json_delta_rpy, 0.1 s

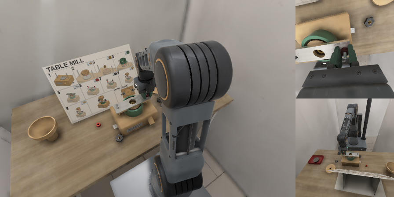R 411 -101 150, 1 -1 -100, 1 -100 1, 21. Base. Camera 6 127 662, 56 -33 -76, -51 -86 0

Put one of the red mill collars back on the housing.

{"arm": {"position": {"x": 1.2, "y": 0.1, "z": 0.0}, "grip": 0.00}}
